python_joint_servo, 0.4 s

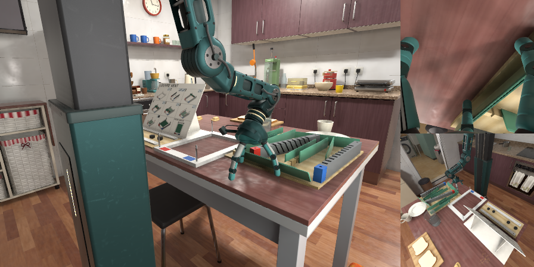R joints 5 7 67 -4 -114 -6, 320 -30 18, -1 0 -100, 100 2 -1, 148, tips 0 -84 153, 72 42 153, -73 42 153. Torso joints 835. Base. Camera -218 -461 322, 60 76 -26, 78 -62 -2
arm.servo_j([0.091, 0.120, 1.164, -0.075, -1.992, -0.112])
arm.gripper.move(0.148)
arm.move_thumb(0.000, -0.084, 0.153)
arm.move_index(0.072, 0.042, 0.153)
arm.move_middle(-0.073, 0.042, 0.153)
torso.move(0.835)
base.move(0.000, 0.000, 0.000)

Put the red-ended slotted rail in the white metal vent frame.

arm.servo_j([0.090, 0.130, 1.159, -0.063, -1.984, -0.094])
arm.move_index(0.077, 0.044, 0.151)
base.move(0.008, 0.000, 0.042)
